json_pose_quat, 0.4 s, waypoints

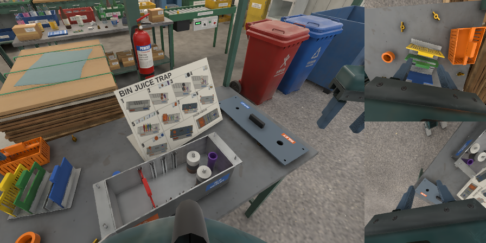R 381 -328 317, 0 0 -100, 17 99 0, 56. L 333 524 168, -1 0 -100, 97 25 -1, 64. Base. Camera 111 3 573, 72 2 -69, 3 -100 0
{"right": {"position": [0.381, -0.328, 0.317], "rotation": [0.002, 0.084, 0.996, -0.002], "gripper": 0.056}, "left": {"position": [0.333, 0.524, 0.168], "rotation": [0.005, -0.613, -0.790, 0.005], "gripper": 0.064}, "base": [0.000, 0.000, 0.000]}

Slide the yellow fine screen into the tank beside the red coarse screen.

{"right": {"rotation": [0.002, 0.084, 0.996, -0.003]}, "left": {"position": [0.331, 0.533, 0.168], "rotation": [0.005, -0.614, -0.789, 0.004]}}
